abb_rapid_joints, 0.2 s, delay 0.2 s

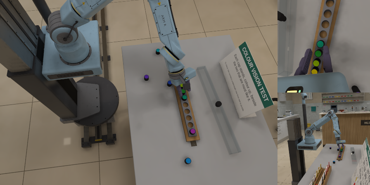R joints -9 53 -53 109 -103 -19 -16, 540 -324 63, 22 -52 -82, -92 -38 -1, 33. Torso joints 524. Base. Camera 320 -659 837, 4 42 -91, 99 -13 -2
MoveAbsJ [-8.6,52.6,-53.2,108.6,-103.2,-18.8,-16.0], vmax, fine, tool0;
g_MoveTo 32.6;
Set_torso [523.9];
Set_base [0.0,0.0,0.0];

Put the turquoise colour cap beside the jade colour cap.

MoveAbsJ [-12.8,42.2,-46.2,119.5,-98.8,-6.7,-32.4], vmax, fine, tool0;
Set_base [0.0,-0.1,0.0];
